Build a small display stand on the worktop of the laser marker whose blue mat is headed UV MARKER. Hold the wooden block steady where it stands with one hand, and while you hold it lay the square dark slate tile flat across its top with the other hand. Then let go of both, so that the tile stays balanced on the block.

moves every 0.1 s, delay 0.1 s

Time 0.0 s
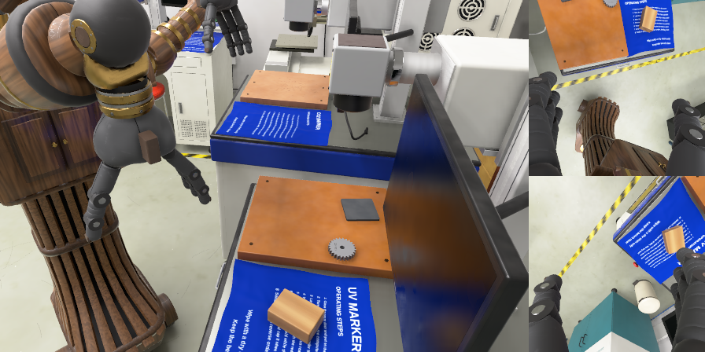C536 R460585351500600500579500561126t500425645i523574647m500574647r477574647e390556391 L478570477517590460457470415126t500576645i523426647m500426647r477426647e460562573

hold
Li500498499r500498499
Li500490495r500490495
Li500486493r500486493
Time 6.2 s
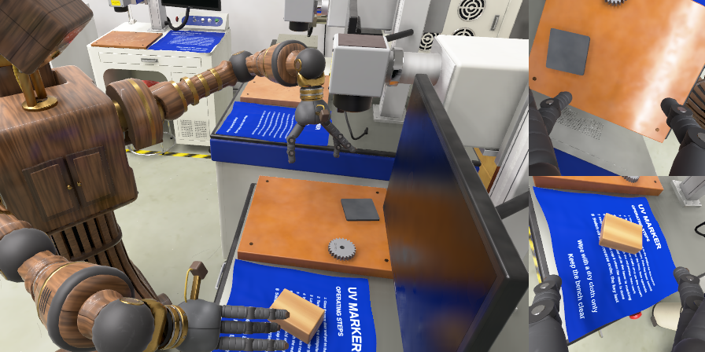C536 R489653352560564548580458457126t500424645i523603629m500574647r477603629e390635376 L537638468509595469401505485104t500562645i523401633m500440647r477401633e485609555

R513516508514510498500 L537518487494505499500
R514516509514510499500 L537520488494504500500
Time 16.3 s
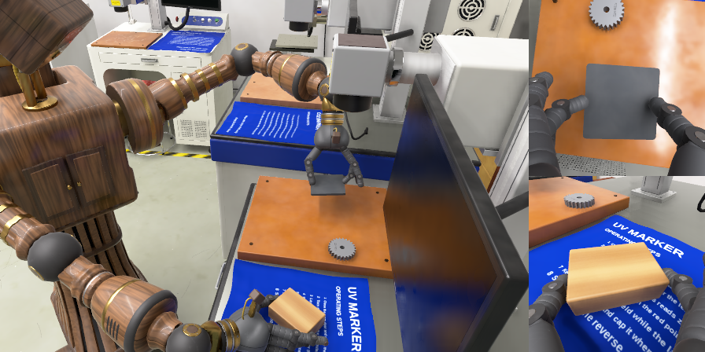C536 R515677371581534548554487417101t500439645i523595635m500557646r477595635e395649388 L546652460500589454401506511069t500547645i523422645m500461641r477422645e487601549

Ri500503498m500499500r500503498
Ri500503498r500503498 L499499501
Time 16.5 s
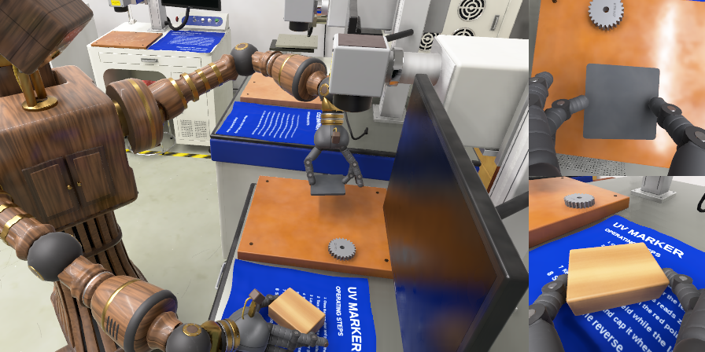C536 R515677371581534548554487417101t500439645i523598633m500558646r477598633e395649388 L545652460500589454401506512069t500547645i523422645m500461641r477422645e487601549

L498498503
L498496504
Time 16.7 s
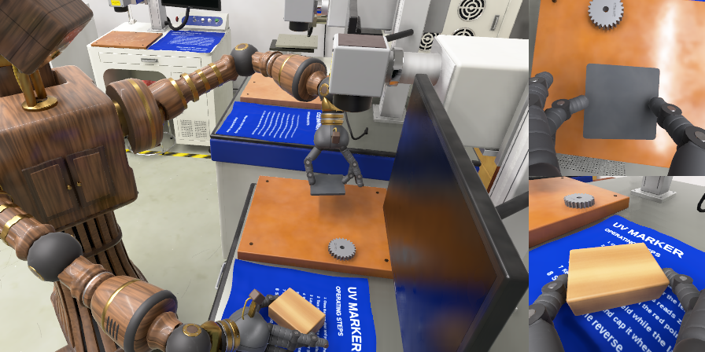C536 R515677371581534548554487417101t500439645i523600632m500558646r477600632e395649388 L545652460500589454401506512069t500547645i523422645m500461641r477422645e487602549

Rm500499500 L497494505499501501500
Rt500501500 L496494506499502501500
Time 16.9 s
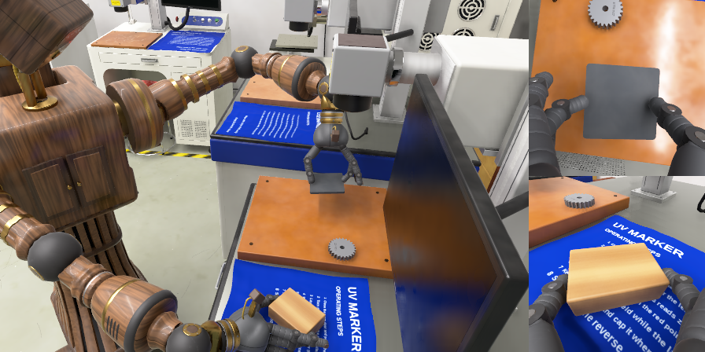C536 R515677371581534548554487417101t500439645i523600631m500558646r477600631e395649388 L545651461499589454401505512069t500547645i523422645m500461641r477422645e487604550

L495493507499502501500
L494493507499502502500
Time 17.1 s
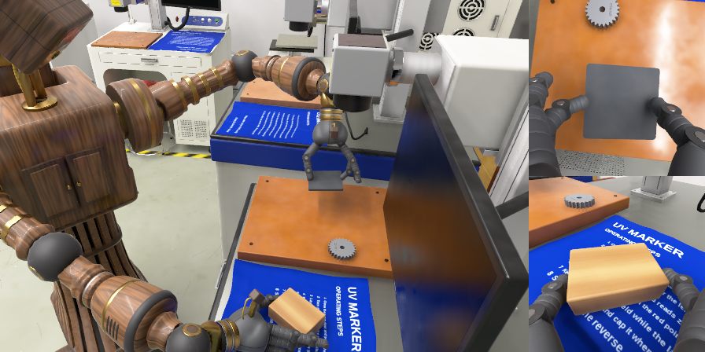C536 R515677371581534548554487417101t500439645i523600631m500558646r477600631e395649388 L544650462498588453401505513069t500547645i523422645m500461641r477422645e487607551

L494493505
L494492504499502501500
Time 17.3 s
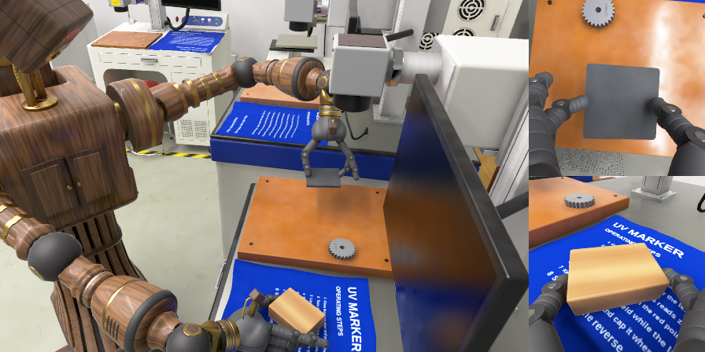C536 R515677371581534548554487417101t500439645i523600631m500558646r477600631e395649388 L543648464496588452401503515069t500547645i523422645m500461641r477422645e487613552

L493492503499503501500e505531497
L494492501500503501500e506530494
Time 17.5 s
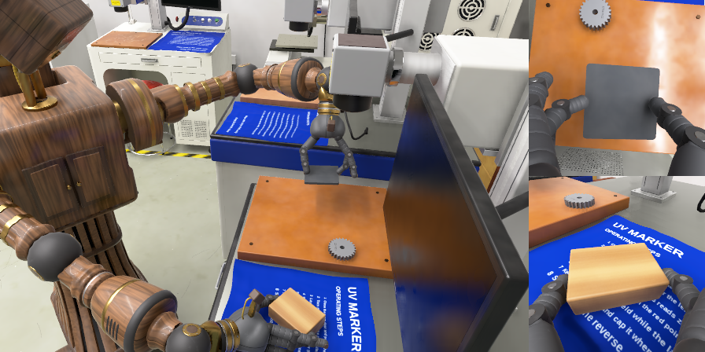C536 R515677371581534548554487417101t500439645i523600631m500558646r477600631e395649388 L542646464495587451401503516069t500547645i523422645m500461641r477422645e488618553

Re500498499 L494492499500502500500e507527490
L494491498500502500500e507526489
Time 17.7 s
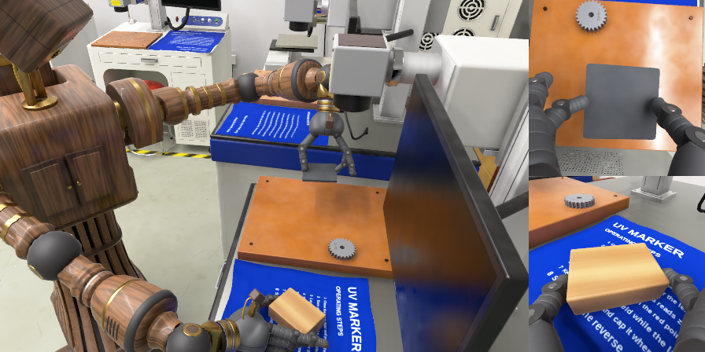C536 R515677371581534548554487417101t500439645i523600631m500558646r477600631e395648388 L541645464493587451402503518069t500547645i523422645m500461641r477422645e489625551

L493491497500503500500e507523486
L495491496e507518485
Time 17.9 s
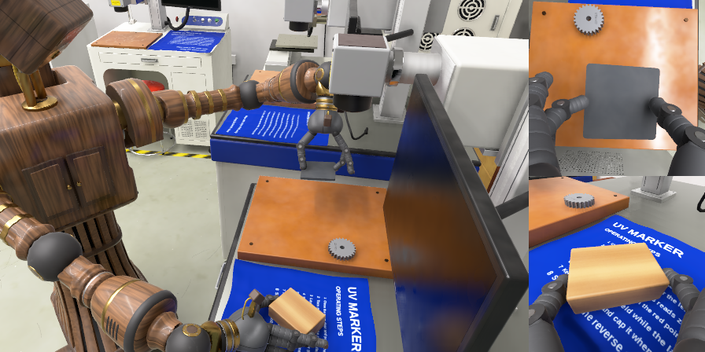C536 R515677371581534548554487417101t500439645i523600631m500558646r477600631e395649388 L539643464493587451402503520069t500547645i523422645m500461641r477422645e491631548

L495492496500502500500e507516485
L495492496500502499500
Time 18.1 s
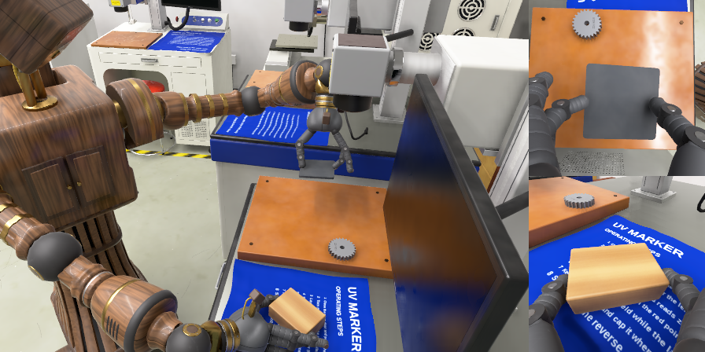C536 R515677371581534548554487417101t500439645i523600631m500558646r477600631e395649388 L538641463492587451402503521069t500547645i523422645m500461641r477422645e492634545

L496493496
L497494497
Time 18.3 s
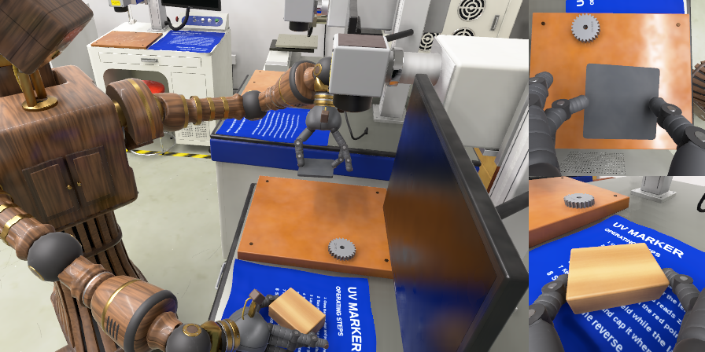C536 R515677371581534548554487417101t500439645i523600631m500558646r477600631e395649388 L537639462492587452403504522069t500547645i523422645m500461641r477422645e493637542

L499496498500501500500
L499498499
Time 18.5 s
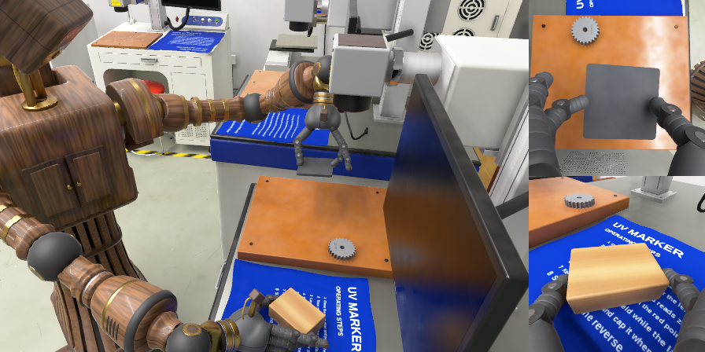C536 R515677371581534548554487417101t500439645i523600631m500558646r477600631e395649388 L537638461492587452403504523069t500547645i523422645m500461641r477422645e494638540

L499499500
hold
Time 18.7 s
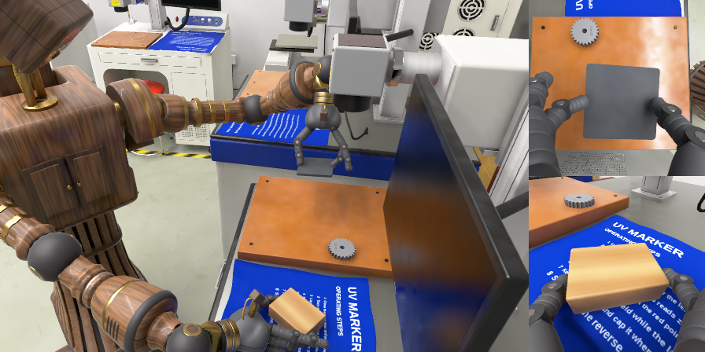C536 R515677371581534548554487417101t500439645i523600631m500558646r477600631e395649388 L537638461492587452403504523069t500547645i523422645m500461641r477422645e494639539

hold
L505499497498500501500
L511501492497501503500
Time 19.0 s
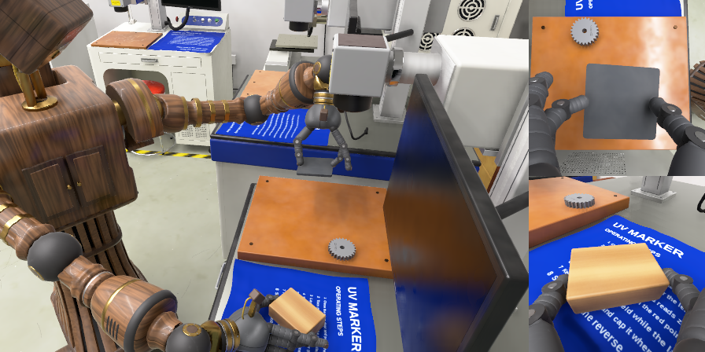C536 R515677371581534548554487417101t500439645i523600631m500558646r477600631e395649388 L537638461492587452403504523069t500547645i523422645m500461641r477422645e495639539

L515509483495502505500
L516518475495503506500
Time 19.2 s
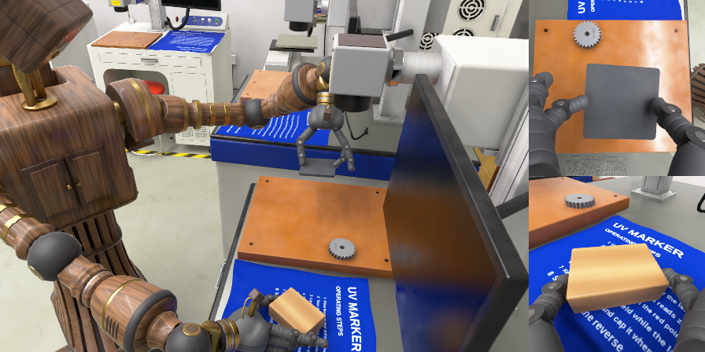C536 R515677371581534548554487417101t500439645i523600631m500558646r477600631e395649388 L539638460490586450403502524069t500547645i523423645m500461641r477422645e496643534

L513525471496503506500
L509528469497502505500
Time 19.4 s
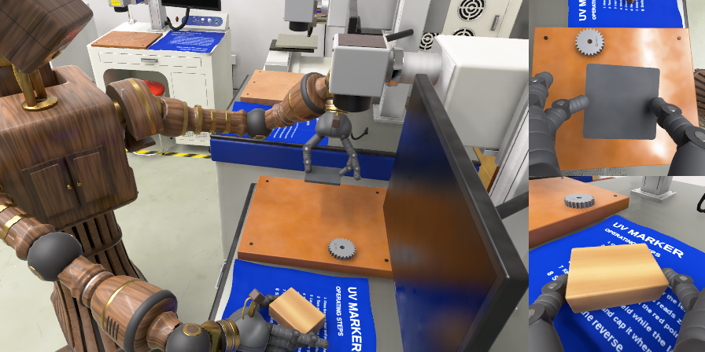C536 R515677371581534548554487417101t500439645i523600631m500558646r477600631e395649388 L543642454484583446403498526069t500547645i523423645m500461641r477422645e498648525

L505527468497502504500
L503523465498502504500
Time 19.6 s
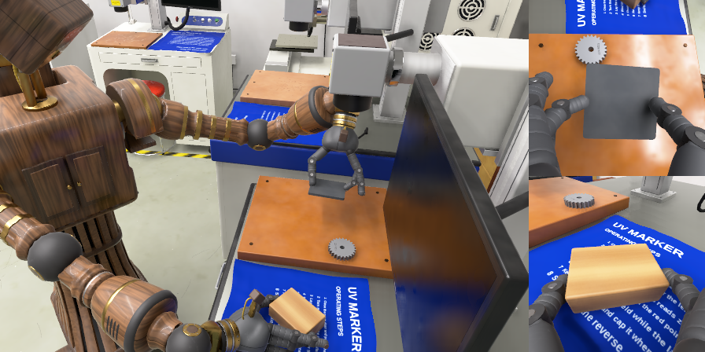C536 R515677371581534548554487417101t500439645i523600631m500558646r477600631e395649388 L545649447479581445404495528069t500547645i523423645m500461641r477422645e498652517

L501517462498501503500
L499511459
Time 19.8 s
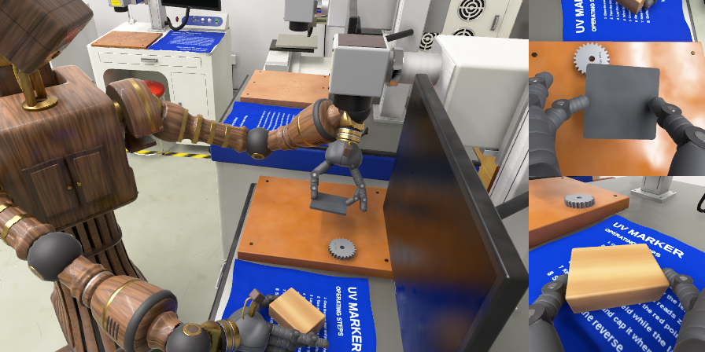C536 R515677371581534548554487417101t500439645i523600631m500558646r477600631e395649388 L545654439476579444405492530069t500547645i523423645m500461641r477422645e498655509

L497505458500500501500
L495501457
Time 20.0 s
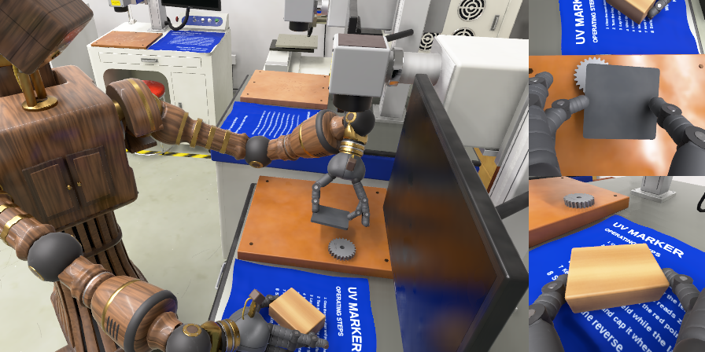C536 R515677371581534548554487417101t500439645i523600631m500558646r477600631e395649388 L545657430474578443405491530069t500547645i523423645m500461641r477422645e497657501

L493500456501498499500
L491500457503496499500
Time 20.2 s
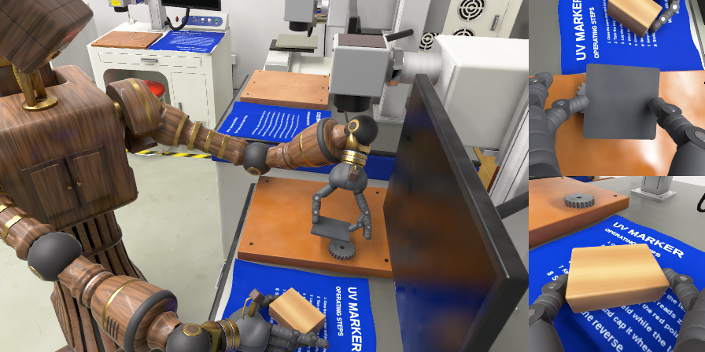C536 R515677371581534548554487417101t500439645i523600631m500558646r477600631e395649388 L544658420473578444405490531069t500547645i523423645m500461641r477422645e497657491

L489500458504496499500
L487501459504496498500
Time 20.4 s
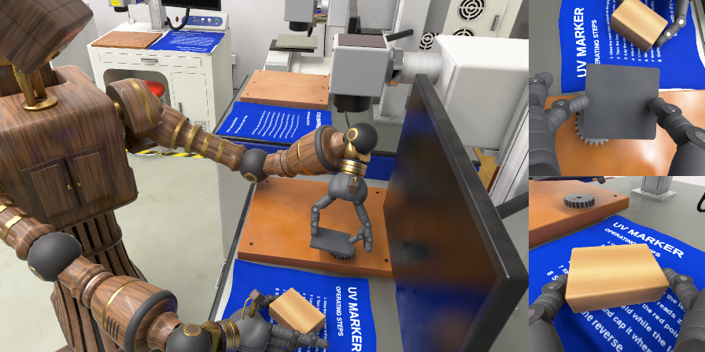C536 R515677371581534548554487417101t500439645i523600631m500558646r477600631e395649388 L542658411475579445405490528069t500547645i523423645m500461641r477422645e495657482

L485502459505495498500
L482503460506494498500
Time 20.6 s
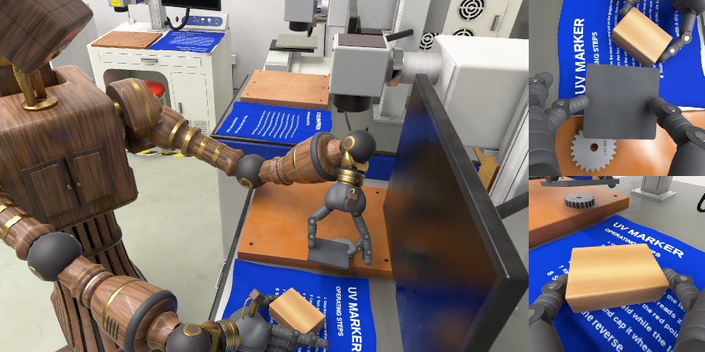C536 R515677371581534548554487417101t500439645i523600631m500558646r477600631e395649388 L539659402478581447404490525069t500547645i523423645m500461641r477422645e492657474

L479504462506494498500
L476506464506494497500
